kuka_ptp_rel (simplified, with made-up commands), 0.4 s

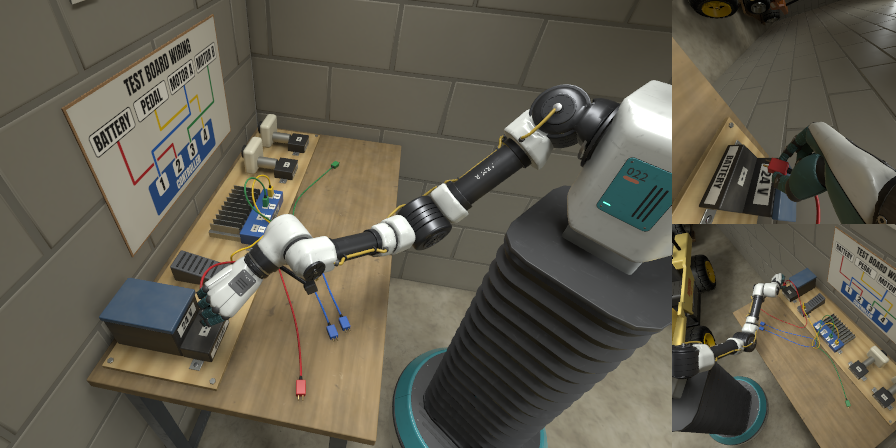R joints 35 19 69 15 -45 -47, 672 -435 136, 42 -50 -75, 86 48 16, 7, tips 15 32 124, 15 63 125, 6 45 65, -10 42 58, -22 41 52. Torso joints 427. Base. Camera 784 20 782, -51 -53 -68, -76 65 6

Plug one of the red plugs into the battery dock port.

PTP_REL {A1 1.20, A2 1.07, A3 -2.70, A4 2.84, A5 1.70, A6 -14.90}
GRIP(0.0)
